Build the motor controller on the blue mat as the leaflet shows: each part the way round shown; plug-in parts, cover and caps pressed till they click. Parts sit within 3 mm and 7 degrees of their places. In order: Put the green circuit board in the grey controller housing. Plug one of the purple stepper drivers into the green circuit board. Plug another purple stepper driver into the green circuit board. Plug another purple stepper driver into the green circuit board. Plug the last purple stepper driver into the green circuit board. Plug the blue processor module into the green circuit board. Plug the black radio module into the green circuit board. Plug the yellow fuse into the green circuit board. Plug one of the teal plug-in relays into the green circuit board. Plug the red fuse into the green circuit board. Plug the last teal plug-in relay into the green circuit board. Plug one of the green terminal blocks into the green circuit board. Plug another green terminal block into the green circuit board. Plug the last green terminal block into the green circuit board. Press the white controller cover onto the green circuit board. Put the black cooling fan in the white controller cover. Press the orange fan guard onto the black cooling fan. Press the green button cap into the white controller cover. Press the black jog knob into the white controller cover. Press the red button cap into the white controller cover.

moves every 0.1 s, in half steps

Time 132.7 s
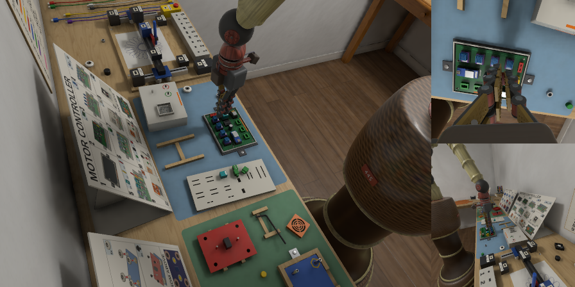C554 R525666407501600499444501583004e583511390

R472532539501532502500
R488532518501518502500
R498524505501510502500
R503512497
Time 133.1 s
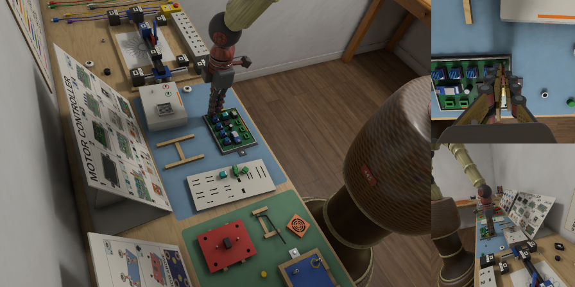C554 R520673412500600500459501591004e579518394

R503502497
hold
hold
R502500499
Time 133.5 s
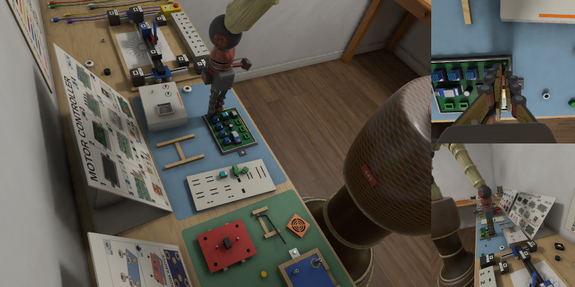C554 R520674412500600500459500591004e579519393

R502502499
R504504498
R504502498
R504504498
